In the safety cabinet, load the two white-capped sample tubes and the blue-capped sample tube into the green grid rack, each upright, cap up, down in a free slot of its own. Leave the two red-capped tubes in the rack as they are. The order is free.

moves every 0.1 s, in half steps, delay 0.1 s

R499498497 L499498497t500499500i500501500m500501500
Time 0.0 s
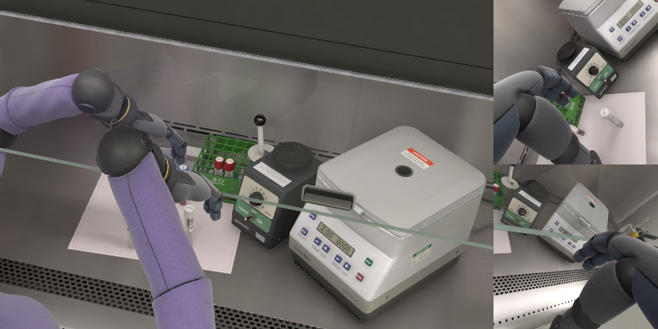C539 R488712480501600499585500553082t517489604i526592607m507592607e494706407 L471735542500600500415500447083t517511604i526408607m507408607e394732557

L504506500501502498500t500489501i500512500m500512500
L512518503503506493500
L523534508505512489500t500485501i500512500m500512500
L530546512507514486500t500487500i500511500m500511500
L535556514509516482500t500488500i500512500m500512500
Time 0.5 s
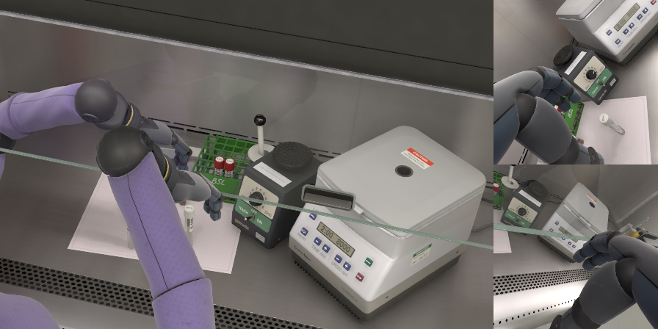C539 R488713480501600499585500553082t517489604i526592607m507592607e494706407 L475741544506600502412506452062t517498606i526421607m507421607e394736559

L536562517508518479500t500493500i500505500m500503500
L534560516507516481500t501480498i500514498m500507499
L529554514509514482500t500493499i500505499m500503499e486538511
L524544509507512486500t501482497i500515497m500509499e482530509
L516532508505508489500t499508501i500499501m500499501
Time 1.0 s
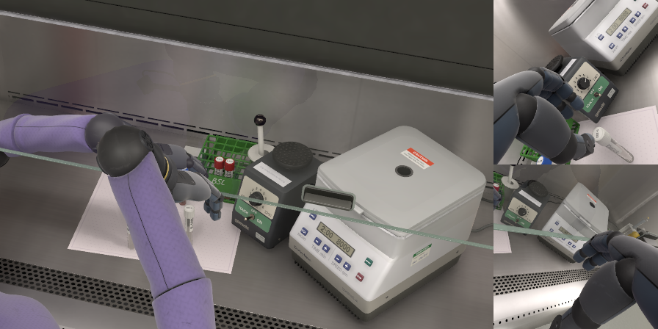C539 R488713480501600499585500553082t517489604i526592607m507592607e494706407 L485757549523597508409525466031t517480605i526433606m507433606e389748564

L511520505503504493500i500497501m500497501
L504506500502502496500
Lt500506500
hold
hold
hold
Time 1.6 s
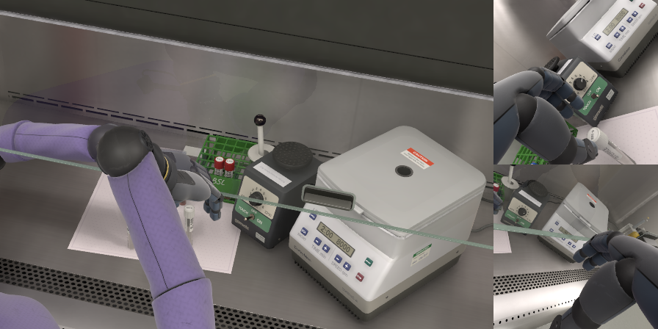C539 R488713480501600499585500553082t517489604i526592607m507592607e494706407 L487761550528596509409529470041t517488605i526431607m507431607e387751564

hold
L498492495
hold
hold
hold
L501510498t500494500i500505500m500505500
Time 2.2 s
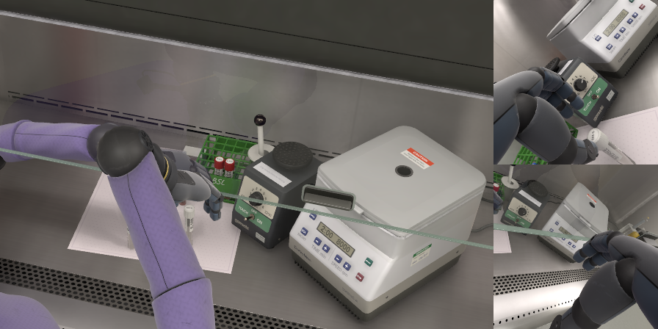C539 R488713480501600499585500553082t517489604i526592607m507592607e494706407 L487761550528596509409529470041t517488605i526431607m507431607e387751564

L503526499
L502534501i500505500m500505500
L501534498502500501500t500496500i500505500m500505500
L499524497t500496500i500505500m500505500
L499514497i500505500m500505500
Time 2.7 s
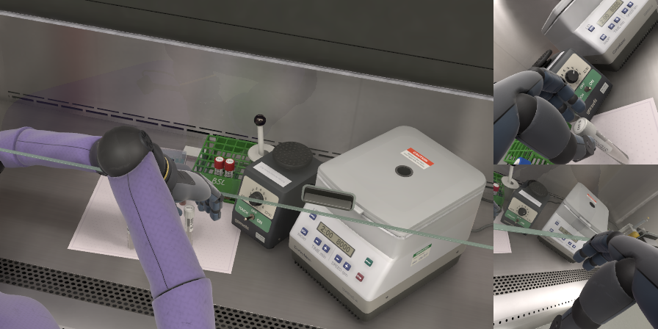C539 R488713480501600499585500553082t517489604i526592607m507592607e494706407 L487769550527596510409529470028t517482605i526438607m507438607e387754565

L499504497t500496500i500505500m500505500
L499500497t500496500i500505500m500505500
Lt500496500i500505500m500505500
Lt500496500i500505500m500505500
Lt500501500i500506500m500501500
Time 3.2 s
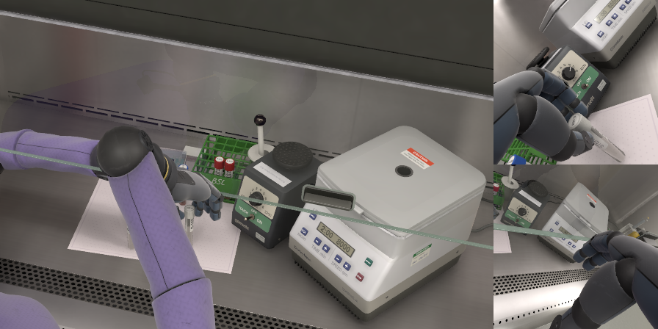C539 R488713480501600499585500553082t517489604i526592607m507592607e494706407 L487770550527596510409529470016t517477606i526445607m507445607e386755565

Lt500498499i500502499m500501499
Lt500494499i500503499m500502499
Lt501489498i500505498m500502499
Lt501489498i500506498m500503499
Lt501489497i500508497m500504498
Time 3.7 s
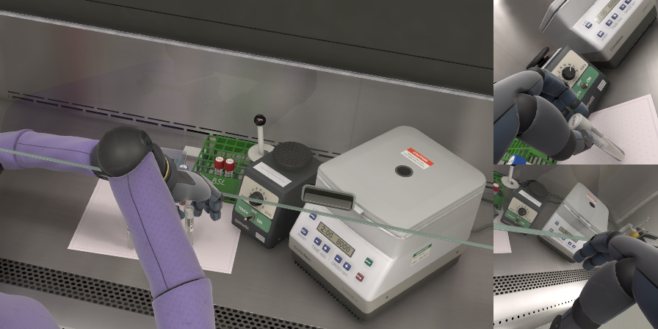C539 R488713480501600499585500553082t517489604i526592607m507592607e494706407 L487770550527596510409529470014t517476606i526446607m507446607e386755565

L499494497m500505498
L501480498499496502500
L504462500499490502500
L514448504499484502500
L523440513499482502500
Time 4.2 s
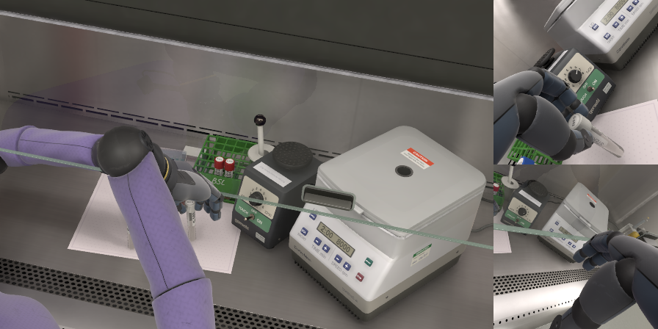C539 R488713480501600499585500553082t517489604i526592607m507592607e494706407 L488765551526596510410528465013t517476605i526447606m507447606e388753565

L528436529498480504500e546462487
L527440546498480504500
L512454563498480504500
L494470577499478502500
L486482582499480502500
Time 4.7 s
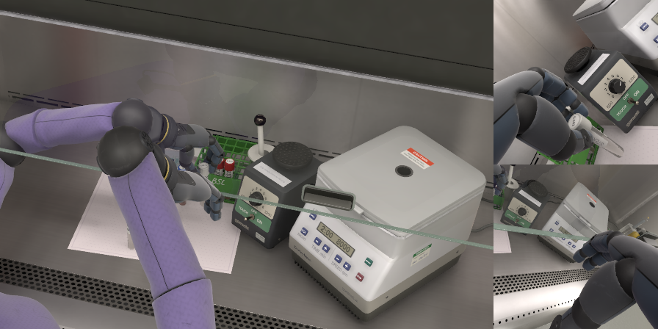C539 R488713480501600499585500553082t517489604i526592607m507592607e493706407 L493752564520597513418524448013t517476605i526447606m507447606e398745562

L484486585501484503500
L494492583501488503500e505496498
L508494581500492500500
L523496568500496500500
L531502552
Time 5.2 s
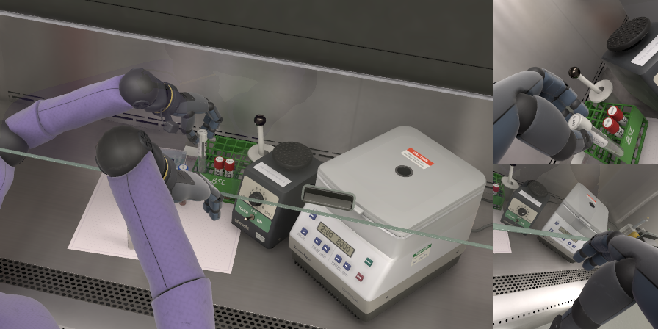C539 R488712480501600499585500553082t517489604i526592607m507592607e493706407 L492749587517598514424522439013t517476605i526447606m507447606e398744562

L529500536
L520498523
L511498510
hold
hold
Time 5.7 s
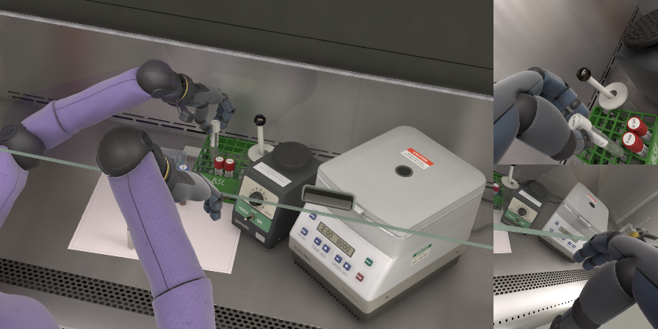C539 R488713480501600499585500553082t517489604i526592607m507592607e494706407 L498750595517598514424522439013t517476605i526447606m507447606e406744560

L497496496
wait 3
L495498497502500501500
L493502497
L493506497502500501500
L497508496
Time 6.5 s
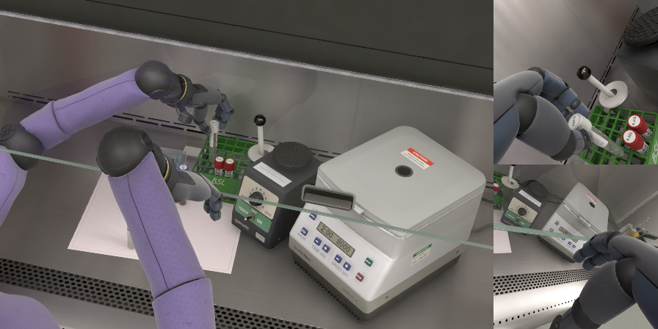C539 R488713480501600499585500553082t517489604i526592607m507592607e494706407 L497751595516597515424522439013t517476605i526447606m507447606e405745560

L499508497
L500506496
L500506496
L499508497
L499510497
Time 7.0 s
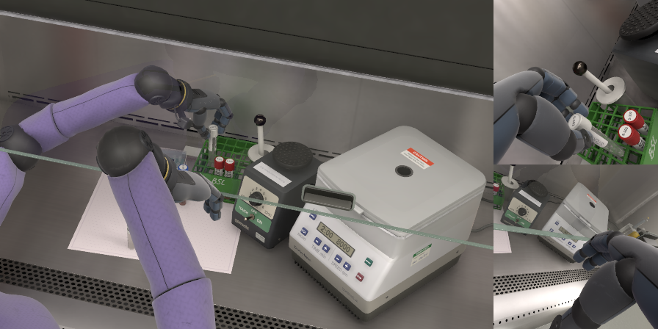C539 R488713480501600499585500553082t517489604i526592607m507592607e494706407 L497754595516597515424522439013t517476605i526447606m507447606e404747561

L499508497
L499506497
L497506496
L497508496
L499508497
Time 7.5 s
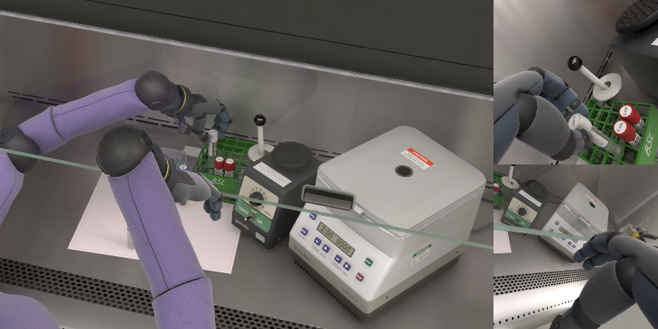C539 R488713480501600499585500553082t517489604i526592607m507592607e494706407 L496757595516597515424522439013t517476605i526447606m507447606e403748562

L499508497
L499508497
L499508497
L499508497
L499508497
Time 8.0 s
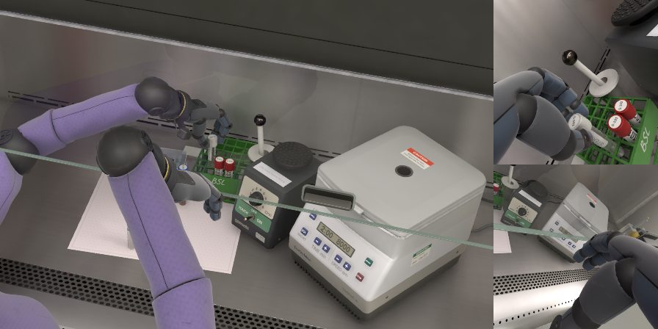C539 R488713480501600499585500553082t517489604i526592607m507592607e494706407 L497760595516597515424522439013t517476605i526447606m507447606e402749562

L499508497
L499508497
L499508497
L499506497
L500506496
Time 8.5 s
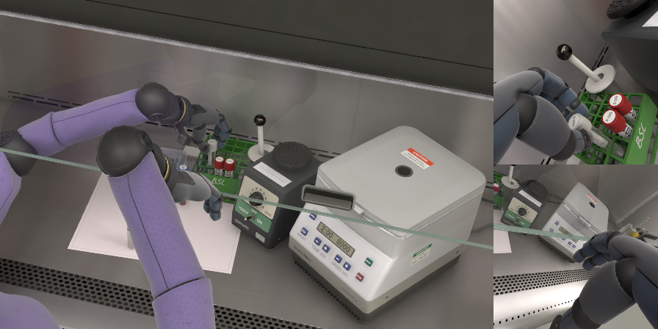C539 R488713480501600499585500553082t517489604i526592607m507592607e494706407 L497764595516598515424522439013t517476605i526447606m507447606e401751563

L500508496e503498499
L499508497e504500500
L497506496
L499508497
L499506497
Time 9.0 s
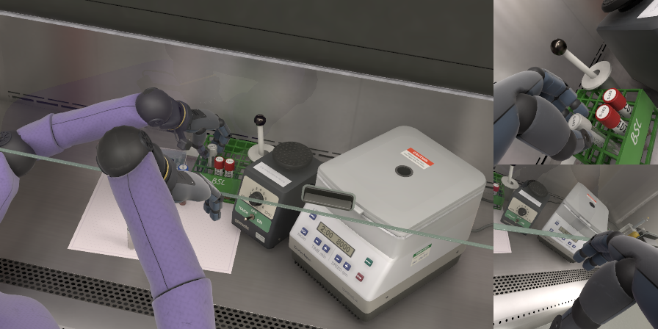C539 R488713480501600499585500553082t517489604i526592607m507592607e494706407 L497767595516598515424522439013t517476605i526447606m507447606e401752563

L497506496t500490498i500506498m500503499
L499506497t500495499i500503499m500502500
Lt500501500i500499500m500499500
L499498497t500502500i500498500m500498500
Lt500504500i500496500m500496500
